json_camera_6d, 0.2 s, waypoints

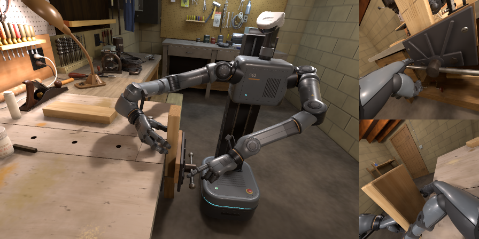R -44 71 712, 86 47 20, -5 48 -88, 96, tips 17 -13 122, 29 106 123, 6 107 125, -13 40 66. L 103 241 789, -44 78 45, 73 2 68, 16, tips 22 -59 112, 33 -143 97, 6 -40 65, -13 -38 60. Camera 1322, 8 -88 -47
{"right": {"position": [-0.044, 0.071, 0.712], "rotation": [0.508, -0.744, -0.434, -0.050, 0.478, -0.877], "gripper": 0.096, "thumb": [0.017, -0.013, 0.122], "index": [0.029, 0.106, 0.123], "middle": [0.006, 0.107, 0.125], "ring": [-0.013, 0.040, 0.066]}, "left": {"position": [0.103, 0.241, 0.789], "rotation": [-0.519, -0.628, 0.580, 0.735, 0.019, 0.678], "gripper": 0.016, "thumb": [0.022, -0.059, 0.112], "index": [0.033, -0.143, 0.097], "middle": [0.006, -0.040, 0.065], "ring": [-0.013, -0.038, 0.060]}}

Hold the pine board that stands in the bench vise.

{"right": {"position": [-0.045, 0.071, 0.712], "rotation": [0.508, -0.744, -0.435, -0.051, 0.478, -0.877], "gripper": 0.096, "thumb": [0.017, -0.008, 0.123], "index": [0.029, 0.102, 0.124], "middle": [0.006, 0.102, 0.125], "ring": [-0.013, 0.040, 0.066]}, "left": {"position": [0.103, 0.240, 0.789], "rotation": [-0.519, -0.628, 0.579, 0.734, 0.019, 0.679], "gripper": 0.015, "thumb": [0.022, -0.059, 0.113], "index": [0.034, -0.142, 0.097], "middle": [0.006, -0.040, 0.065], "ring": [-0.013, -0.037, 0.060]}}
